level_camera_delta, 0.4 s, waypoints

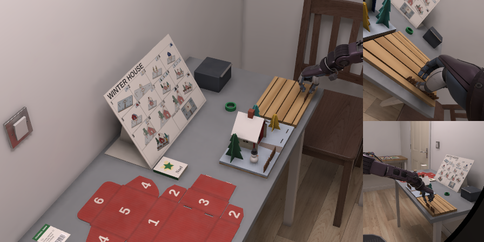R 413 1181 1612, -6 100 3, -88 -7 47, 14, tips 12 26 105, 20 52 105, 5 53 105, -9 33 55, -18 32 50. Base. Camera 1242, -3 63 78, 100 5 0

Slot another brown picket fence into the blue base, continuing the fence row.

R500527500t500500500i500500500m501500500r500500500l501500499 B500500500
